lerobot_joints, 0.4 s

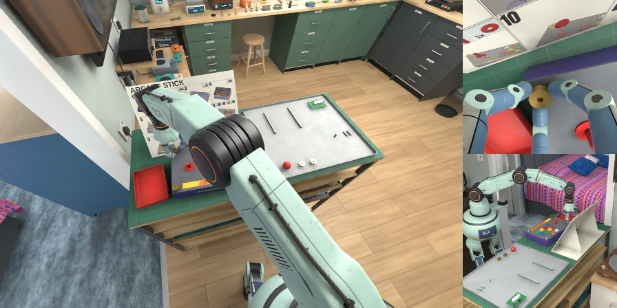R joints -49 57 50 -6 68 166, 434 509 77, 0 0 -100, -43 -90 0, 23, tips 0 -19 147, 17 10 147, -18 10 147. Torso joints 284. Base. Camera 43 219 673, 56 7 -83, 13 -99 0
{"j1.pos": -48.7, "j2.pos": 57.3, "j3.pos": 49.6, "j4.pos": -5.8, "j5.pos": 68.3, "j6.pos": 166.2, "grip.pos": 16, "thumb_x.pos": 0.0, "thumb_y.pos": -18.9, "thumb_z.pos": 147.1, "index_x.pos": 16.7, "index_y.pos": 9.6, "index_z.pos": 147.0, "middle_x.pos": -17.6, "middle_y.pos": 10.4, "middle_z.pos": 146.9, "t1.pos": 284.1, "forward.pos": 0.0, "left.pos": 0.0, "turn_left.pos": 0.0}

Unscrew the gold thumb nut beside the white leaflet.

{"j1.pos": -48.7, "j2.pos": 57.3, "j3.pos": 49.6, "j4.pos": -5.8, "j5.pos": 68.4, "j6.pos": 147.3, "grip.pos": 4, "thumb_x.pos": 0.0, "thumb_y.pos": -6.5, "thumb_z.pos": 140.7, "index_x.pos": 1.3, "index_y.pos": 1.3, "index_z.pos": 138.6, "middle_x.pos": -3.3, "middle_y.pos": 2.2, "middle_z.pos": 138.6, "t1.pos": 284.1, "forward.pos": 0.0, "left.pos": 0.0, "turn_left.pos": 0.0}
